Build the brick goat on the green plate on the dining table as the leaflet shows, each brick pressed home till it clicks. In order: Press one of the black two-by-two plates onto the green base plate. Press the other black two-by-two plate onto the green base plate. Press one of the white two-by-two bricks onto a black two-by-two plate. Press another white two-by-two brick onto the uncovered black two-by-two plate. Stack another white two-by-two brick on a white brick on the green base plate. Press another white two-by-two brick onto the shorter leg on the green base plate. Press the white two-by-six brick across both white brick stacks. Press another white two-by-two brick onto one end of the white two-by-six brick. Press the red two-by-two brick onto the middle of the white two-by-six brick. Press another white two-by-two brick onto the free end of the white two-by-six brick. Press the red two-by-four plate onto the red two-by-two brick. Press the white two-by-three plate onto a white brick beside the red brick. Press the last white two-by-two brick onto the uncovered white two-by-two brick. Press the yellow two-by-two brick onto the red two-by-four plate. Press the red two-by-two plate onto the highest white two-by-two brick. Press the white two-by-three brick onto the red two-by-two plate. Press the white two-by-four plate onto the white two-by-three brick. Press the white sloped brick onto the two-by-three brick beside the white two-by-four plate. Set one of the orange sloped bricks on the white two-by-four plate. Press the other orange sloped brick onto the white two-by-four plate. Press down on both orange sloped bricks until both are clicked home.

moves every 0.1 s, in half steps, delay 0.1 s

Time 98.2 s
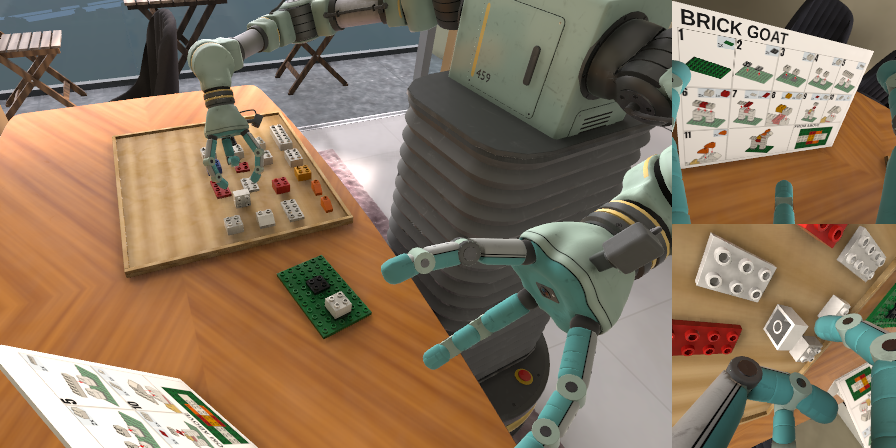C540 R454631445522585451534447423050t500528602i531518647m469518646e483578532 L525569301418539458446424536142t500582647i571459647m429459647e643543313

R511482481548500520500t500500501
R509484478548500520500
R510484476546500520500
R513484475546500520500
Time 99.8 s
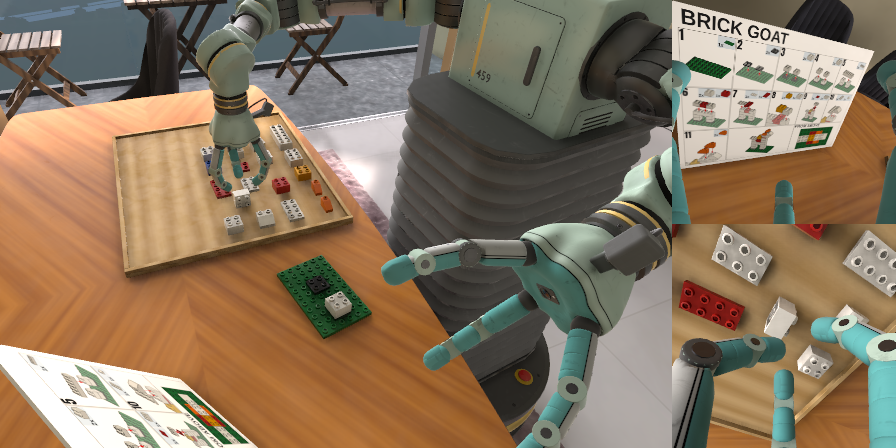C540 R456626439500600500540500408042t500481643i530517647m470517647e472563508 L525569301418539458446424536142t500582647i571459647m429459647e643544313

hold
Rt500496500
hold
Rt500517501i497498500m503498500
Rt500521499
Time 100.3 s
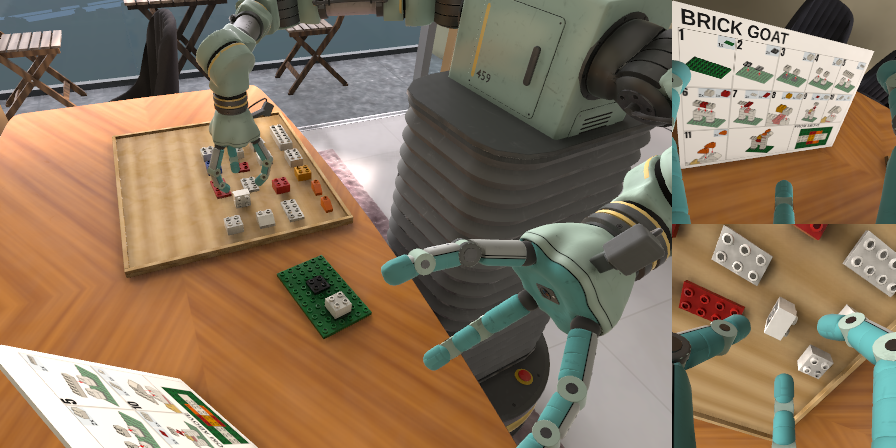C540 R456626439500600500540500408060t500462647i533519647m467519647e472563508 L525569301418539458446424536142t500582647i571459647m429459647e643544313

Rt500530490m503498500
Rt500534479
Rt500530477
Rt500524480
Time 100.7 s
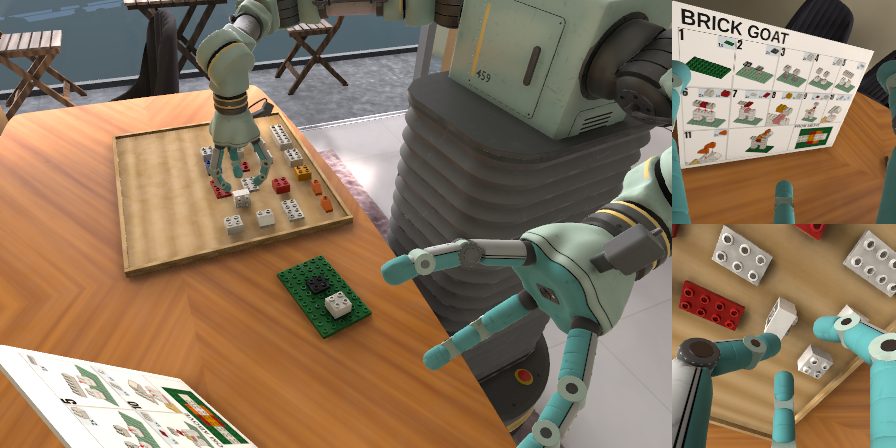C540 R456626439500600500540500408034t500494638i530517647m470517647e472563508 L525569301418539458446424536142t500582647i571459647m429459647e643544313

Rt500518483
Rt500516484
Rt500511484
Rt500505488
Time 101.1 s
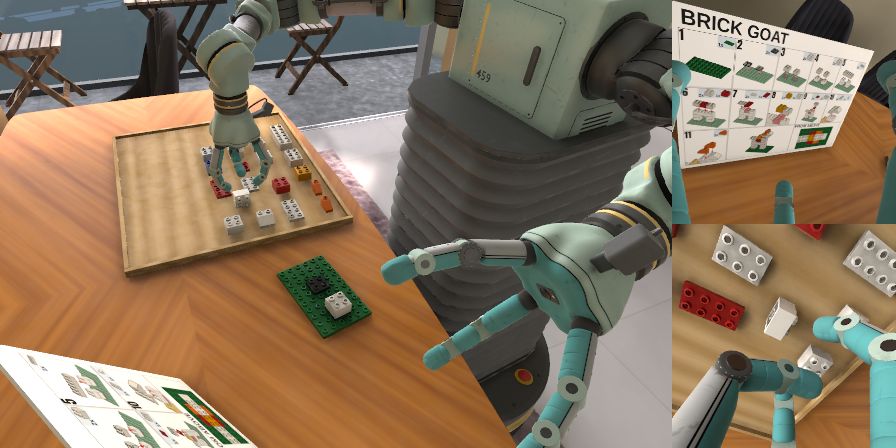C540 R456626439500600500540500408045t500523614i530517647m470517647e472563508 L525569301418539458446424536142t500582647i571459647m429459647e643544313

hold
Rt500500495
hold
hold
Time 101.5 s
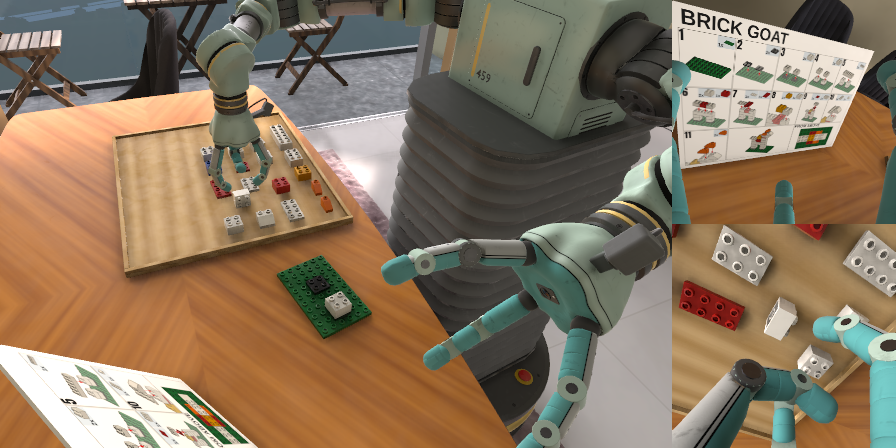C540 R456626439500600500540500408048t500528601i530517647m471517647e472563508 L525569301418539458446424536142t500582647i571459647m429459647e643544313

R501502503520500509500t500498501
R501502503540500517500t500498501
R500502500557498524500t500499500
R501502498563498527500t500500498
